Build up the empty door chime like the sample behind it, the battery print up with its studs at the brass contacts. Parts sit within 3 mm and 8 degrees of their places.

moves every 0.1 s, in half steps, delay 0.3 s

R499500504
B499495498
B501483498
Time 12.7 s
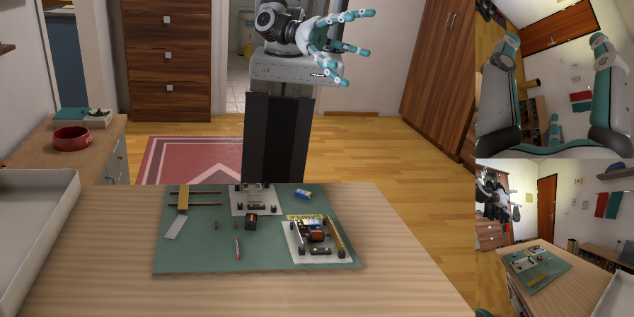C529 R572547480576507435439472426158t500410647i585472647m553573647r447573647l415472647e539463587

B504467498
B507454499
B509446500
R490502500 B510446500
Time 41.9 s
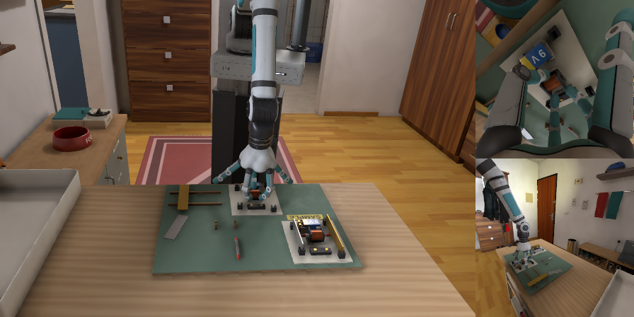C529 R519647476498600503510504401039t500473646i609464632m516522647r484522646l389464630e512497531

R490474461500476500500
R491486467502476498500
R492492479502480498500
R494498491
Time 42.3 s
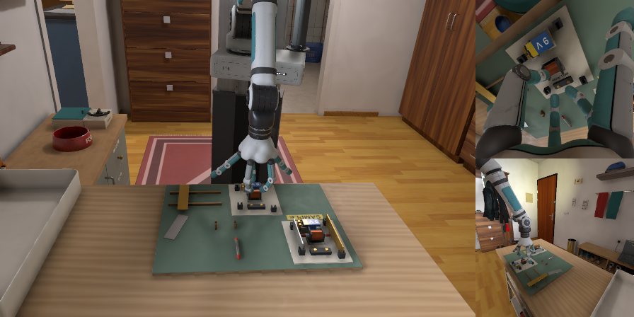C529 R518639470498600503524503403039t500473646i609464632m516522647r484522646l388464630e511494533

R498498498498498500500
hold
hold
hold
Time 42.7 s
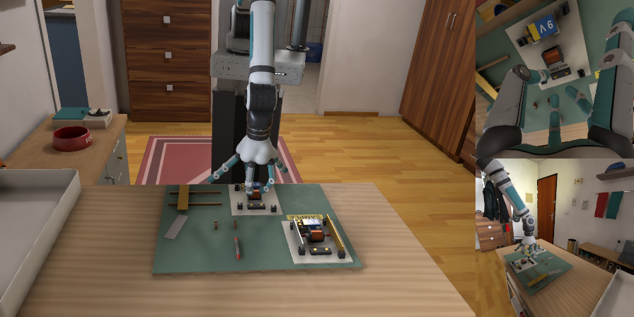C529 R517638467499600503533504406039t500473646i609464632m516522647r484522646l388464630e511495533

Rt500491504m505507503r495507503
Rt500471507m517524506r483524506
Rt500452503m528538503r473538503
Rt500452497m530541497r470541497
Rt500464493m522530494r478530494
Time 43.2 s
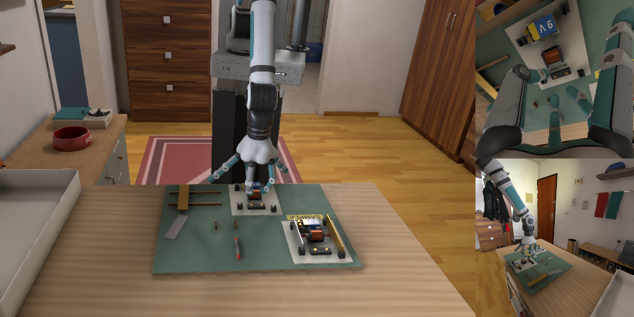C529 R517638467498600503533503406059t500462651i609464632m522530650r478530650l388464630e511495533

hold
Rt500492498
Rt500498500
Rt500501501
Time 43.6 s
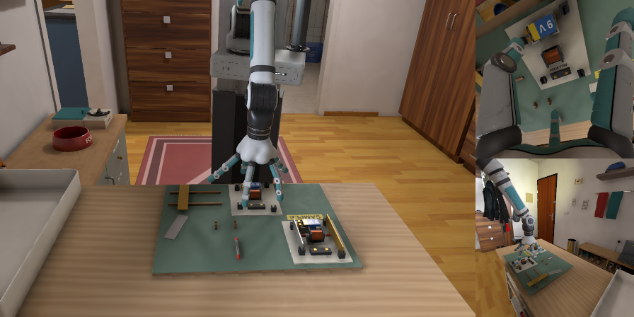C529 R517638467498600503533503406155t500413648i609464632m550569648r450569648l388464630e511495533

R498502502500498500500t500506500m499499500r501499500l499500499
R498500500500490500500t500509500m497496500r503496500
R497498496500480498500t500511499m495493500r505493500
R494498489500472498500t500510500m494492500r506492500
R493502481500468498500t500508500m494492500r506491500
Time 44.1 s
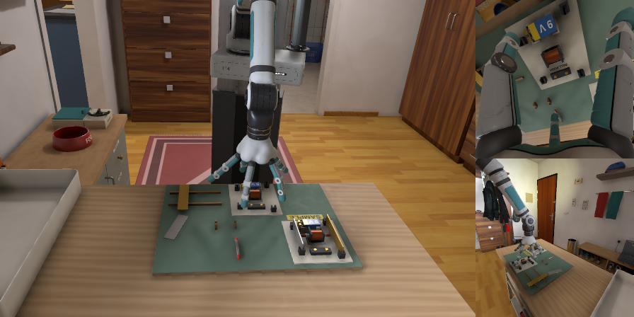C529 R517638467498600503533503406158t500411647i609464632m553572647r448572647l389464630e511495533

R492506467500462498500t500506500m494492500r506491500
R491508455502460498500t500505500m494492500r506491500
R488510449502460498500t500505500m494492500r507491500
R487512447500464498500t500506500m494491500r507491500
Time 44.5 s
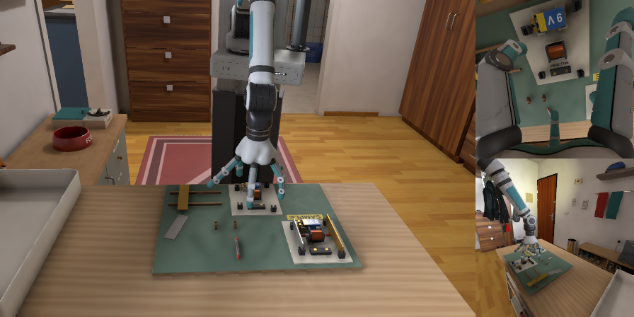C529 R516638463499600503554503416135t500425647i609464632m545562647r455561647l389464631e510498531

R487514447498466500500t500507500m494491500r507491500
R488514449498470500500t500507500m493491500r507491500
R488512453500472498500t500508500i503499497m493491500r507491500
R489512455500474498500t500508500m493491500r507490500
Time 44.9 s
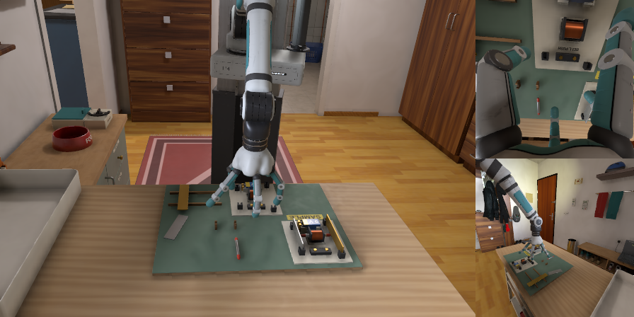C529 R514641451499600503575503434113t500432647i609464632m538552647r463550647l389464631e509506525

R489512455500474498500t500508500m493491500r507490498
R491512457498476498500t500508500m493491496r507490494
R491510461498476498500t500509500m493490492r507491490
R490510463500476500500t500510500m493491489r506491488
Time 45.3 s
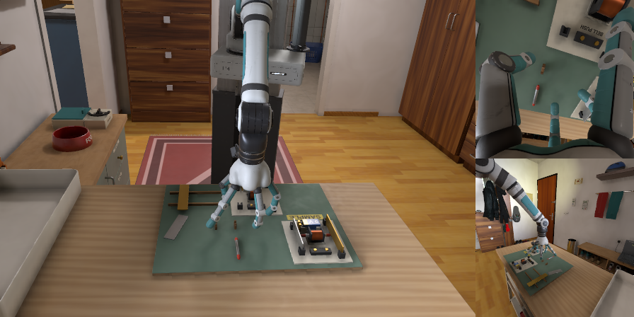C529 R512643440499600504588502452089t500442647i609464632m530541647r471539647l389464631e508516520

R490510465500478500500t500511496m494491489r506492491
R491510469500478498500t500511492m494492493r506492495
R491508471498478498500t500511489m494492497r506491499
R491506473498478498500t500510490m494492499r506491500
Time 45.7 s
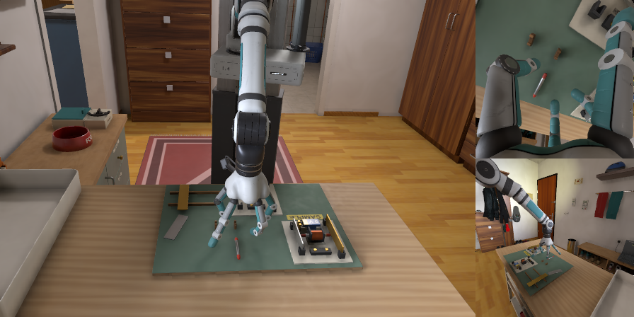C529 R511645432499600503594502467064t500452647i609464632m522530640r480528637l389464631e507523517

R492506477500478498500t500510493m494491499r503496500
R492506479500478500500t500509497m497495500r503496500
R493504483500478500500t500507499m497496500r502497500
R496502488500478498500t500506500
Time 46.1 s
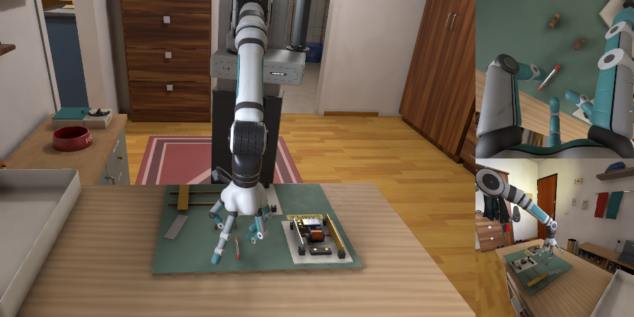C529 R509647423500600503599501485036t500468635i609464632m514519633r487517633l389464631e506536514

R495500497500482498500t500505500
R496500503498484498500t500506500
R497498509498488500500t500505500
R498498511500492500500t500502498m498497498r502497498
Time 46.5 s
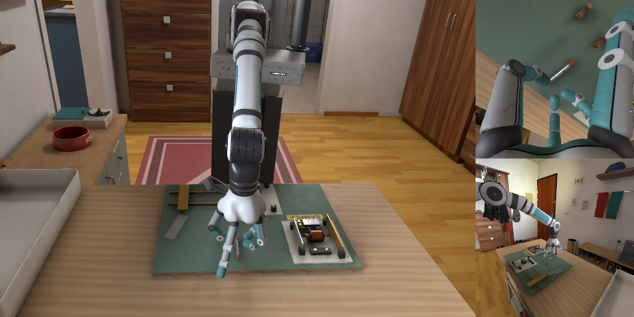C529 R508649418500600504600500501023t500477633i609464632m510514633r489514633l389464631e506546513

Rt500501500m500500499r501500500
Rt500501500l497499497
Rm501501501
hold
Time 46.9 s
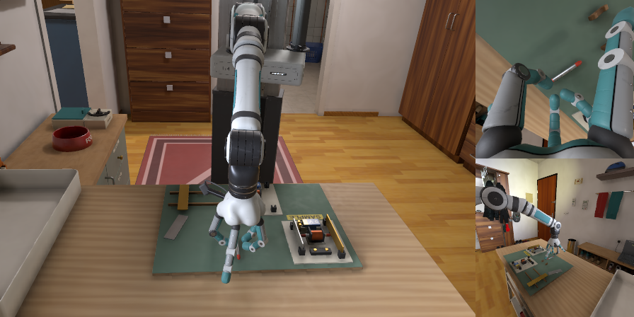C529 R508649416500600504600500509018t500482632i609464632m509513632r490513632l389464631e506550513

hold
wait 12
R499496520
hold
hold
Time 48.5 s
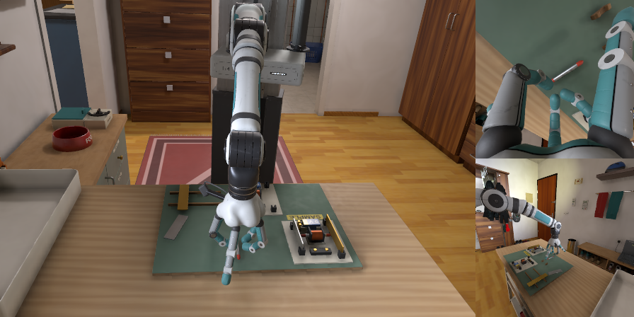C529 R508649416500600504600500509018t500483632i609464632m510514633r491514633l388464630e506549513

hold
hold
hold
hold
R499516516498498500500
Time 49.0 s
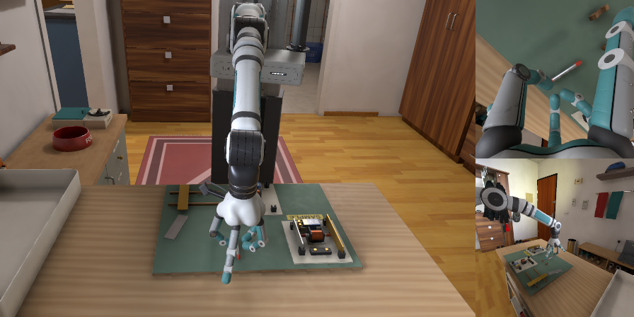C529 R508649417500600504600500509018t500483632i609464632m510514633r491514633l388464630e506548513

R501532518
R502532522
R500520522
R497508521500500498500
hold
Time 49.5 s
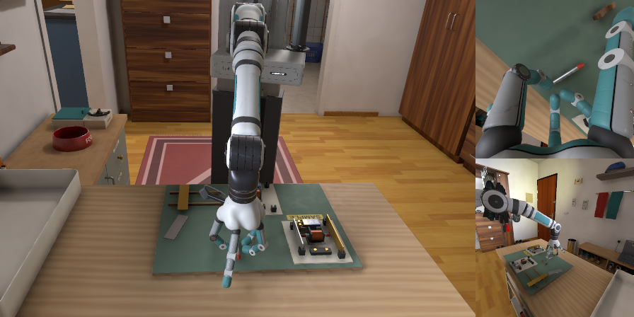C529 R508653417499600504600500510018t500483632i609464632m510514633r491514633l388464630e506552513

hold
hold
R498486514496500501500
R498478512494500501500
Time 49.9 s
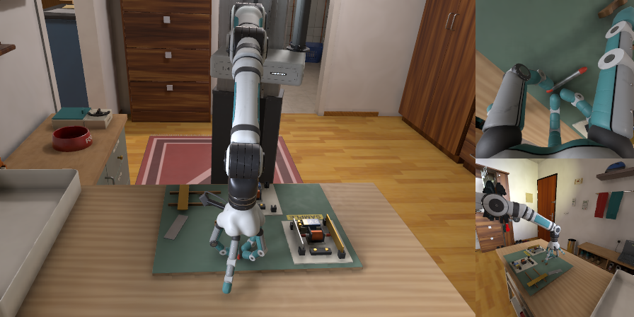C529 R508656417500600504600499510018t500483632i610464632m510514633r491514633l388464630e506554513

R500482514
hold
R498498514
hold
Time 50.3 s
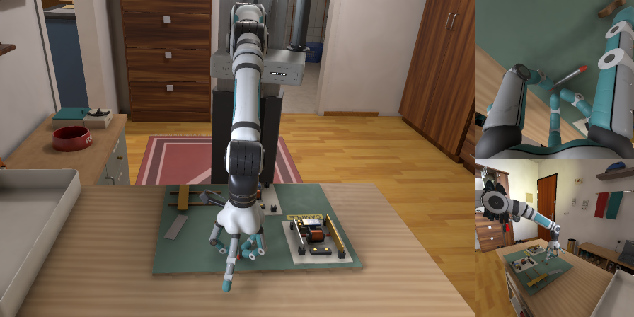C529 R508653417500600502600500510018t500483632i610464632m510514633r491514633l388464630e506548513

hold
R498496512
Re512560500
Re512558500
Re512556500
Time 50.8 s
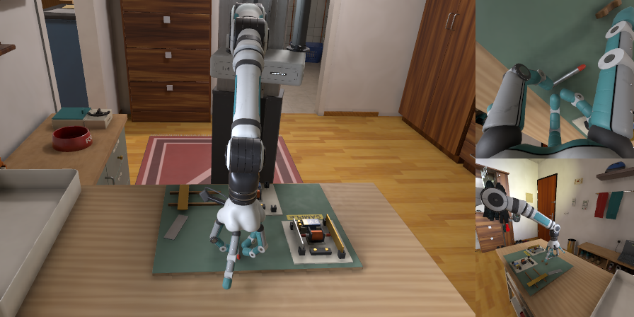C529 R508653417500600502600500510018t500483632i610464632m510514633r491514633l388464630e506549513

R500494510e512560500
Re512566498
R499498508
R497500509e510564498
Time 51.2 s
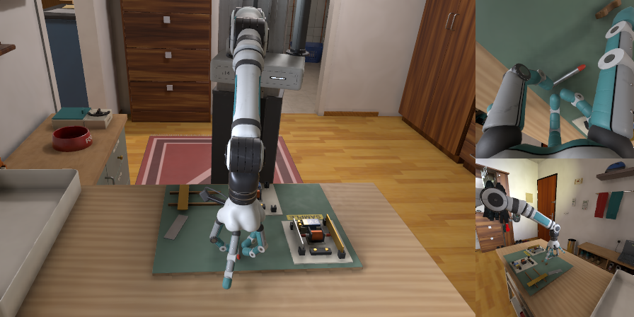C529 R508653417500600501600500510018t500483632i610464632m510514633r491514633l388464630e506549513

Re512562498
hold
hold
hold
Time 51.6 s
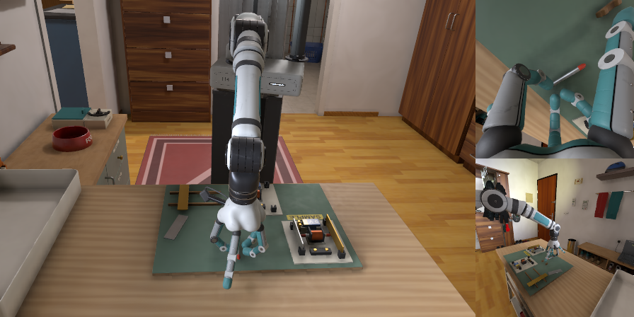C529 R508653417500600501600500510018t500483632i610464632m510514633r491514633l388464630e506550514

hold
hold
R499508508
R499518508502498500500
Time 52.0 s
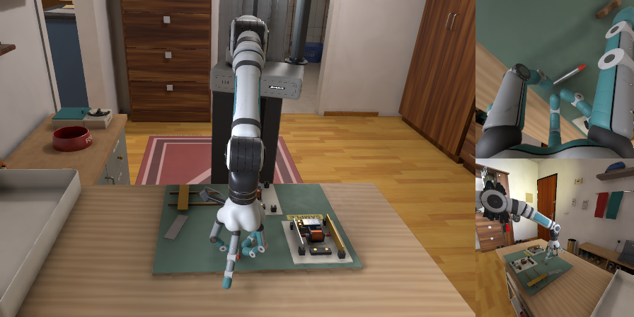C529 R508653417500600502600500510018t500483632i610464632m510514633r491514633l388464630e506550514

R500520510
R498514512
R498506514
hold
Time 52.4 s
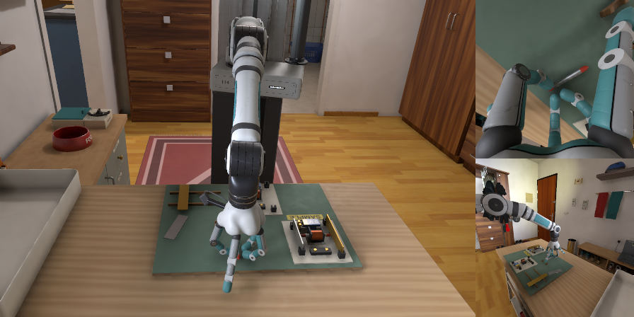C529 R508656416500600503599500510018t500483632i610464632m510514633r491514633l388464630e506554514

Rr499500500
Rt500501500m499498500r501498500l499500499
Rt500505500m497496500r503496500
Rm497496500
Rt500505500m497496500r503496500l498499498
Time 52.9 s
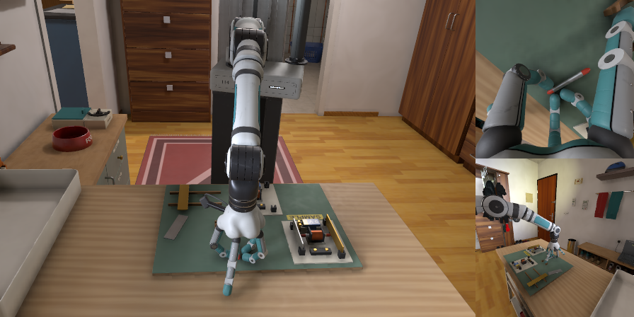C529 R508657416500600503599500510018t500483632i609464632m510514633r490513633l389464631e506555513

Rt500505500m497496500r503496500
Rt500505500m497496500r503496500
Rt500501500m499499499r501499499
Rt500502498i502499498m498498497r502498497l500500499
